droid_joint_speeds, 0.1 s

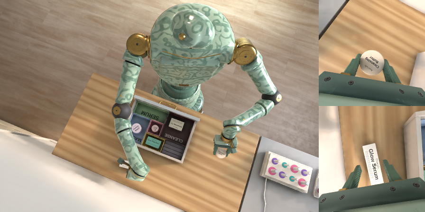R joints 81 17 -71 46 95 -123 -11, 628 -274 853, -7 -33 -94, -98 19 0, 58. L joints 47 45 -51 118 60 -96 -99, 532 214 861, 57 -4 -82, -8 -100 0, 55. Torso joints 285. Base. Camera 601 -109 2094, -25 -2 -97, -6 100 -1

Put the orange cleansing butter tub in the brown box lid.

[0.00, -0.01, 0.00, -0.03, -0.01, 0.01, -0.02, 0.47, 0.19, -0.52, -0.29, 0.15, 0.13, -0.68, 0.42, 0.54, 0.000, 0.000, 0.000, 0.00]
